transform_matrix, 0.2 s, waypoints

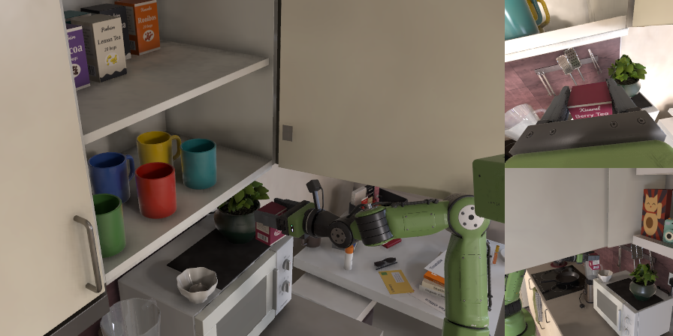R 528 -52 262, 98 -13 -14, -13 -99 1, 67. Camera -70 945 957, 49 -75 -44, -84 -54 -1
matrix: 0.142 -0.133 0.981 0.528 -0.011 -0.991 -0.133 -0.052 0.990 0.008 -0.142 0.262; gripper: 0.067

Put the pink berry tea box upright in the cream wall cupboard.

matrix: 0.136 -0.139 0.981 0.519 -0.017 -0.990 -0.138 -0.053 0.991 0.002 -0.137 0.314; gripper: 0.066
